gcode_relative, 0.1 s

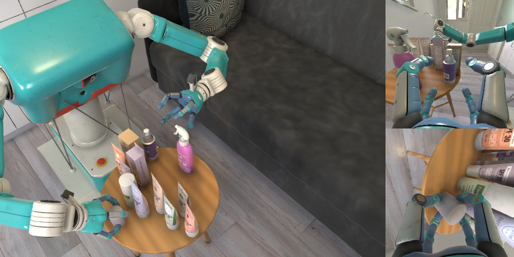R 649 -182 604, -3 62 -78, 67 59 45, 38, tips 0 -26 123, 25 0 122, 0 26 122, -26 0 123. L 512 111 658, 15 -99 -3, -70 -13 71, 81, tips 0 47 123, 47 0 123, 0 -47 123, -47 0 123. Camera 1149 -285 1447, -53 40 -75, 64 76 -5

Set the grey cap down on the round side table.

T1 G91 G1 X0.0 Y0.0 Z0.0 A0.0 B0.0 C0.0 S25.0
T1 M100 (thumb) 0.0 -9.0 2.0
T1 M100 (index) 10.0 1.0 3.0
T1 M100 (middle) 2.0 10.0 3.0
T1 M100 (ring) -12.0 1.0 4.0
T2 G91 G1 X0.0 Y0.0 Z0.0 A0.0 B0.0 C0.0 S81.1
